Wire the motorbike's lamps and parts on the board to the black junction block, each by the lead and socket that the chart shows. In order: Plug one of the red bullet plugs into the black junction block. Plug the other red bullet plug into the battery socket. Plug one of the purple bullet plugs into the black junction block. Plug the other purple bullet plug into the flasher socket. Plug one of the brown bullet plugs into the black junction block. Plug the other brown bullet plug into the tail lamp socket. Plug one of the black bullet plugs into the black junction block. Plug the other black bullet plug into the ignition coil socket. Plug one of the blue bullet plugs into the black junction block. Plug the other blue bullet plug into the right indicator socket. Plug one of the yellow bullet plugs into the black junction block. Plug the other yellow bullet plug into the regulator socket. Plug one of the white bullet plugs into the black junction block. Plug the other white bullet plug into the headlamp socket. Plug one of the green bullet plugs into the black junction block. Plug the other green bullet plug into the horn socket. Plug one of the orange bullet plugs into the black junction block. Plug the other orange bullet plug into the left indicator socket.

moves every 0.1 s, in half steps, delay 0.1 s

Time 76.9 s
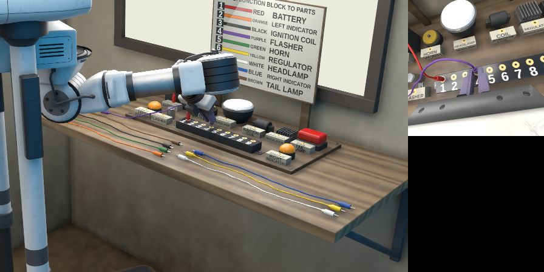C521 R513665716542575551578500437010e512596603

R502520501
R502518501e501502504
R502522501
R502526501
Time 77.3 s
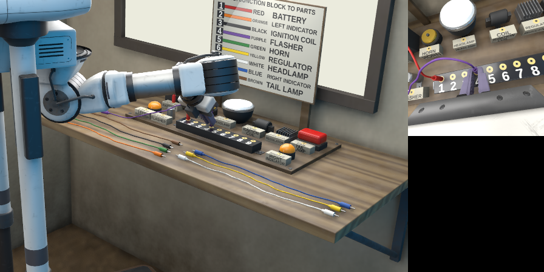C521 R513667716542575552578500437010e512598603

hold
R502502501500500500500
R500502500497500501500
hold
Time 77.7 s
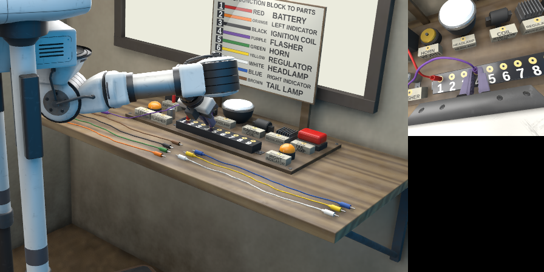C521 R513668716542574552578500437010e512598603

hold
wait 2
R500502500497500501500
R500500500
R500498500
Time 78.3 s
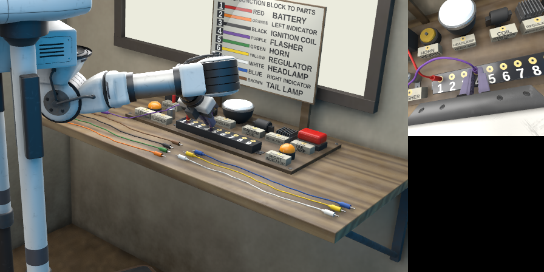C521 R513668716542575551578500437010e512598604

R500496500
hold
hold
R500496500500500500513
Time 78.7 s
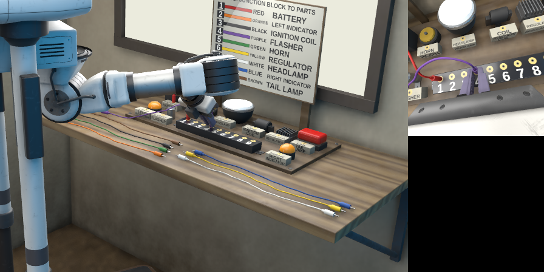C521 R513668716542576550578499437010e512597604

hold
hold
hold
hold
hold
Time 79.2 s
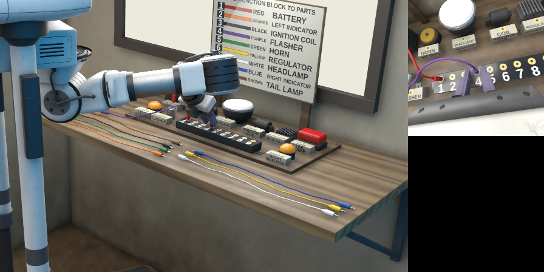C521 R513667716542576550578499437023e512597604

R496496494
R490484486
R475466479497504503500
R458454474491510508500e489454501
R441454481487516513500e486448525
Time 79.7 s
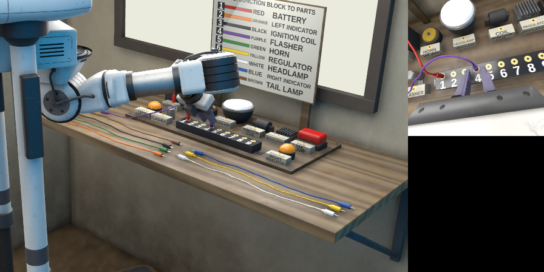C521 R511664714542576550577500436023e512595602

R431464492482522517500
R426474501478526522500
R425476503477526524500
R425476503479526525500e489496566
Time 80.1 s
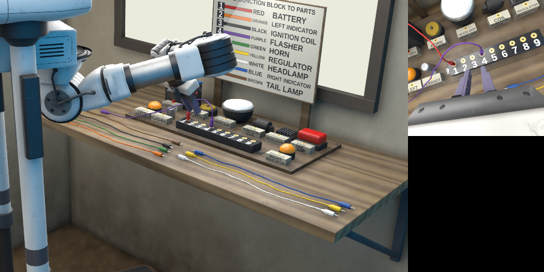C521 R498656711538586535567500426023e509586610

R425476505481528525500e496522564
R426480508483528526500
R429484511483526526500
R432484516485526527506
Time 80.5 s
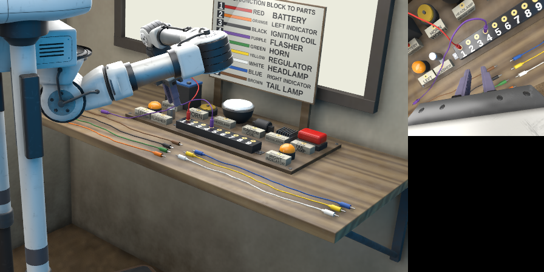C521 R483651712527595517552500414023e507589623

R434490523487526527500
R440496531489526528500
R441500538489526528500e482518555
R443504545490526530500e480520556
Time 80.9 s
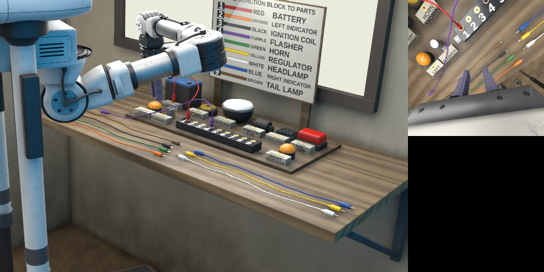C521 R470649717510599504535500406029e504591635

R446508550493528529500
R449512553495528530500
R450514555496526530500
R450514555498526531500
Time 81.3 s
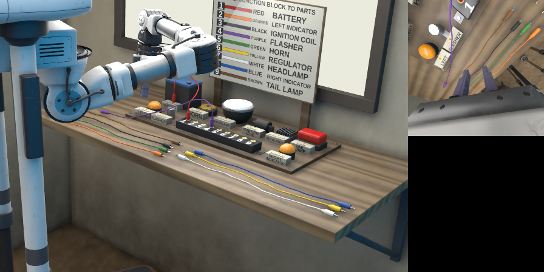C521 R459650727490599498516500401029e500597646

R451514554498526531500
R451512554501528530500e487538527
R450512555503528530500e489536522
R450512555505528531500e489540520
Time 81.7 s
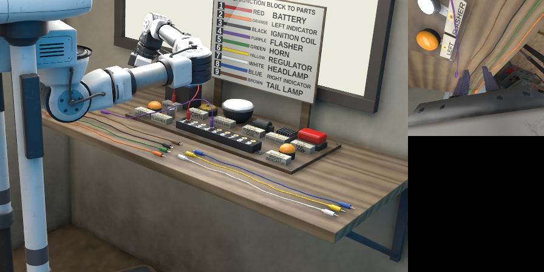C521 R449653738468595501498500400029e497606653

R451514554505526531500e490544518
R451516554505526529500e489546515
R453514554507526530500e490546511
R452516552510528528500e494548504
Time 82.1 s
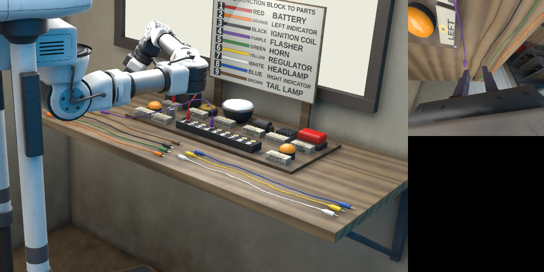C521 R439656749450586511479500402029e494614657

R454520550512528529500e496552501
R456536545512526527500e494562498
R459552537511524525500e497564489
R466558527510522520500
